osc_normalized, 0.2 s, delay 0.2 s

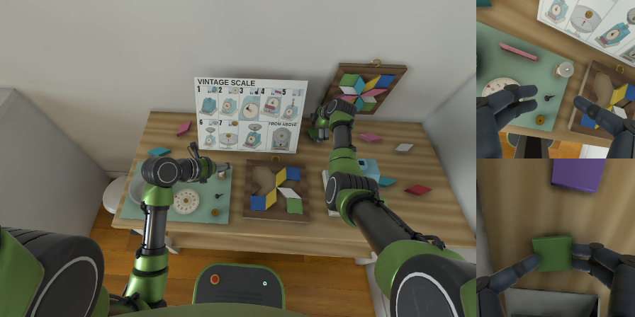R 737 -295 815, 0 0 -100, -97 -24 0, 41, tips 0 -30 129, 12 29 131, -12 29 131. L 442 123 941, 37 -10 -92, 25 -95 20, 48, tips 0 33 130, 12 -32 131, -12 -32 131. Base. Camera 102 5 1621, 51 4 -86, 7 -100 0

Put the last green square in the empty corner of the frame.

[-0.022, 0.003, 0.062, 0.002, -0.059, 0.044, 0.57, 0.000, 0.012, -0.006, 0.000, -0.012, -0.007, 0.000, -0.012, -0.007, 0.000, 0.000, 0.000, 0.000, 0.000, 0.000, 0.23, 0.000, 0.000, 0.000, 0.000, 0.000, 0.000, 0.000, 0.000, 0.000, 0.000, 0.000, 0.000]
